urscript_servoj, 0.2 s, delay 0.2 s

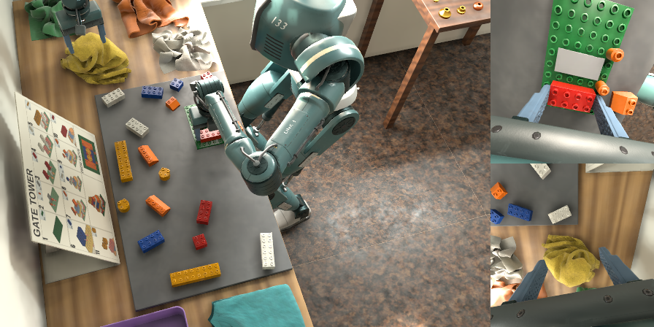R joints 101 29 -94 64 -82 95 -60, 582 -202 215, 1 0 -100, 99 10 1, 82. L joints 78 36 -96 125 74 -84 -4, 323 94 36, -1 -1 -100, -100 8 0, 66. Torso joints 341. Base. Camera 626 933 1373, -23 -45 -86, -92 38 5
servoj([1.7693, 0.5013, -1.6406, 1.1209, -1.4268, 1.6600, -1.0526]) # right
rq_move(64) # right
servoj([1.3542, 0.6255, -1.6833, 2.1779, 1.2950, -1.4675, -0.0783]) # left
rq_move(101) # left
set_torso([0.341])
set_base([0.000, 0.000, 0.0000])

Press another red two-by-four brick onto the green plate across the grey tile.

servoj([1.7698, 0.5007, -1.6405, 1.1201, -1.4266, 1.6605, -1.0531]) # right
servoj([1.3559, 0.6245, -1.6795, 2.1749, 1.3042, -1.4713, -0.0848]) # left
rq_move(84) # left
